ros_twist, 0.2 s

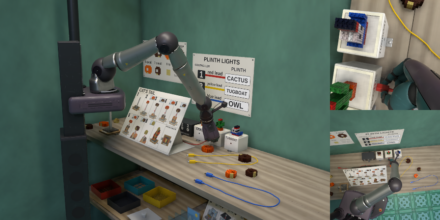R 596 -95 51, 27 76 -59, 18 -64 -75, 0, tips 10 42 121, 15 67 127, 7 45 63, -10 43 56, -22 42 51. Base. Camera -138 -1596 602, 29 93 -24, 95 -30 0

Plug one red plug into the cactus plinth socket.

twist: {linear: {x: -0.012, y: -0.022, z: 0.024}, angular: {x: 0.00, y: 0.00, z: 0.00}}
gripper: {position: 0.017}
thumb: {thumb_x: 0.009, thumb_y: -0.092, thumb_z: 0.009}
index: {index_x: -0.002, index_y: 0.065, index_z: -0.008}
middle: {middle_x: 0.000, middle_y: -0.007, middle_z: 0.012}
ring: {ring_x: 0.001, ring_y: -0.001, ring_z: 0.016}
little: {little_x: 0.003, little_y: -0.005, little_z: 0.020}
cmd_vel: {linear: {x: 0.000, y: 0.000}, angular: {z: 0.00}}
